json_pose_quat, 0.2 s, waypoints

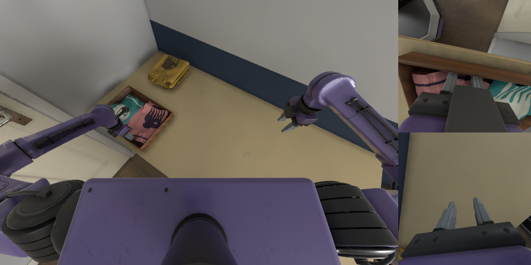R 365 -353 997, 0 0 -100, -100 -6 0, 41. L 389 384 821, -1 0 -100, 55 84 0, 33. Base. Head 0 66. Camera 110 0 1486, 41 0 -91, 0 -100 0
{"right": {"position": [0.365, -0.353, 0.997], "rotation": [0.000, 0.729, -0.685, -0.001], "gripper": 0.041}, "left": {"position": [0.389, 0.384, 0.821], "rotation": [0.005, -0.286, -0.958, 0.001], "gripper": 0.033}, "base": [0.000, 0.000, 0.000], "head": [-0.002, 1.149]}

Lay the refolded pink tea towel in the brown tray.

{"right": {"position": [0.365, -0.354, 0.997]}, "left": {"position": [0.389, 0.383, 0.819], "rotation": [0.003, -0.286, -0.958, 0.000], "gripper": 0.031}}
